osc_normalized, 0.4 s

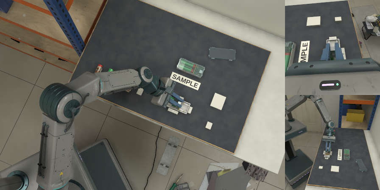R 627 136 64, 47 -61 -64, -77 -63 2, 13. Camera 397 20 1347, 9 16 -98, 89 -46 0

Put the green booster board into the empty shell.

[0.048, -0.067, -0.010, 0.000, 0.000, 0.007, 0.86]
